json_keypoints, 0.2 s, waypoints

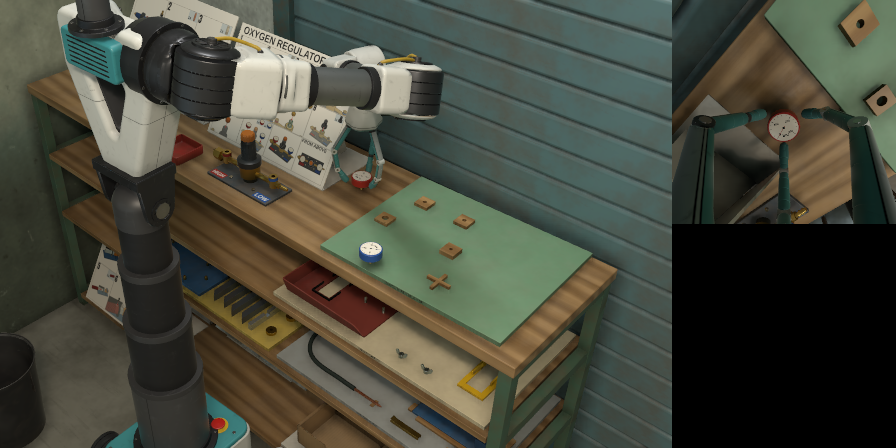R 578 -89 884, 0 0 -100, -97 -25 0, 61, tips 0 -37 199, 32 18 199, -32 18 199. Base. Camera -761 -1120 1971, 62 52 -59, 64 -77 1
{"arm": {"points": [578.7, -88.9, 1003.6, 617.7, -78.8, 883.5, 539.0, -99.5, 883.7], "thumb": [0.0, -37.2, 199.1], "index": [32.2, 18.4, 199.4], "middle": [-32.2, 18.4, 199.5]}, "base": [0.0, 0.0, 0.000]}

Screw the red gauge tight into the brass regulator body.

{"arm": {"points": [578.6, -88.8, 1003.4, 615.0, -79.4, 883.3, 541.8, -98.6, 883.5], "thumb": [0.0, -33.2, 199.1], "index": [28.1, 16.4, 199.4], "middle": [-28.2, 16.4, 199.5]}, "base": [0.0, 0.1, 0.000]}
